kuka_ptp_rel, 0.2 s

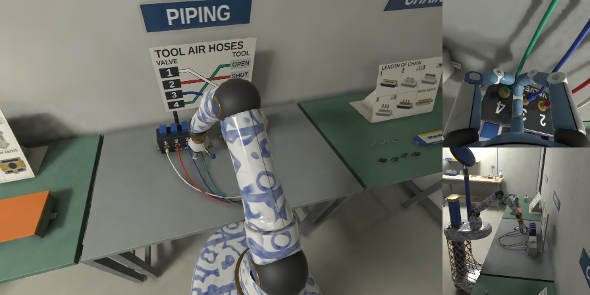R joints -4 44 9 101 -32 18 -50, 615 84 885, 34 0 -94, 4 100 1, 2, tips 0 -12 132, 8 5 131, -3 5 131. Torso joints 585. Base. Camera 16 132 1605, 63 -16 -76, -25 -97 0

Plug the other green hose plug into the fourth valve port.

PTP_REL {A1 -0.02, A2 0.15, A3 -0.05, A4 -0.06, A5 -0.01, A6 -0.08, A7 0.00}
GRIP(39.5)
SET_thumb({thumb_x 0.0, thumb_y -20.8, thumb_z 5.6})
SET_index({index_x 22.2, index_y 13.1, index_z 8.4})
SET_middle({middle_x -23.2, middle_y 13.1, middle_z 7.4})
